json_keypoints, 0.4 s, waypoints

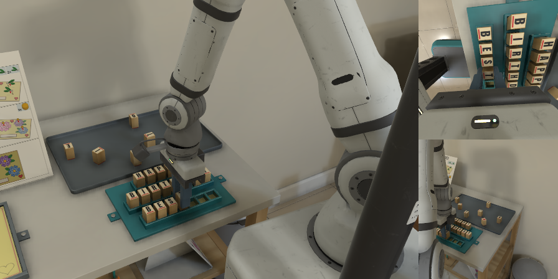R 348 208 45, -1 0 -100, 100 9 -1, 23. Base. Camera -284 480 670, 73 -38 -57, -43 -90 5
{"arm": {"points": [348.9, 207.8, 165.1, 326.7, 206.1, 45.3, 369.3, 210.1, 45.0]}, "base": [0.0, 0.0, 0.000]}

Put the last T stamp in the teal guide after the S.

{"arm": {"points": [349.0, 206.9, 158.7, 321.4, 204.5, 38.9, 374.9, 209.1, 38.5]}, "base": [-0.5, 0.0, 0.000]}
